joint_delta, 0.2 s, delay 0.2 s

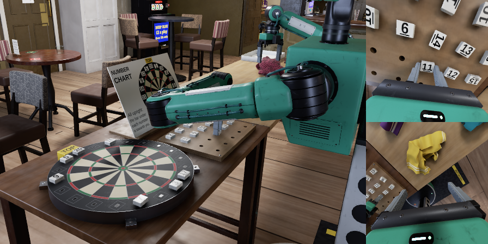R joints 104 91 -77 121 -76 112 -118, 393 -480 256, -1 0 -100, -48 -88 0, 110. L joints 76 10 -88 106 75 -93 103, 454 -74 17, 0 -1 -100, 13 -99 1, 36. Torso joints 572. Base. Camera -64 1085 545, 47 -80 -37, -86 -52 2

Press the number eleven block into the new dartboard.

L506499506502509493501487 B500500500
